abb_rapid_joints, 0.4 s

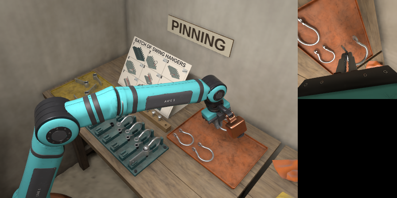R joints 12 20 79 -4 63 86, 905 -194 130, 29 -12 -95, 95 -10 30, 8. Base. Camera 258 -609 900, 42 62 -66, 83 -56 0
MoveAbsJ [12.1,19.9,78.7,-3.6,63.4,85.7], vmax, fine, tool0;
g_MoveTo 7.6;
Set_base [0.0,0.0,0.0];

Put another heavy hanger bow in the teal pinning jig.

MoveAbsJ [-1.1,8.9,92.6,-32.7,62.3,77.9], vmax, fine, tool0;
g_MoveTo 0.0;
Set_base [0.0,-0.1,0.0];
